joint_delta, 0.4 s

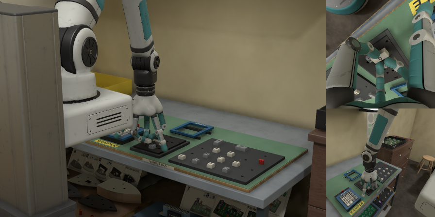R joints -22 38 120 0 21 16, 463 161 48, 0 0 -100, 99 10 0, 16, tips 0 -16 133, 95 -31 143, 10 13 133, -11 12 133, -100 -32 140. Torso joints 743. Base. Camera -658 -990 640, 69 66 -29, 69 -72 0

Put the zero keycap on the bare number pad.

R500512495500492500485t500510492i504499497m499492495r502492495l500500500 B500500500
